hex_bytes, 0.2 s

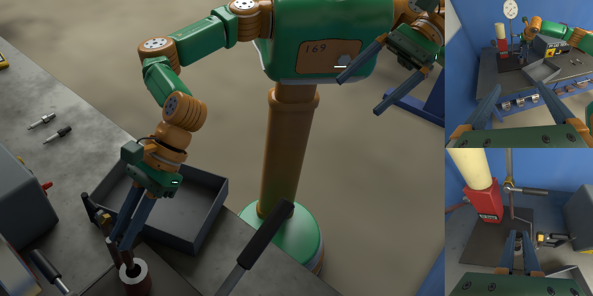R -163 563 330, -46 70 -55, -76 2 65, 13. L 246 444 553, -75 50 -44, -55 -9 83, 80. Camera 756, 0 73 69, 100 0 0

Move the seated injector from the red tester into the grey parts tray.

8017FF7EF800800800FF9800800800800800800000
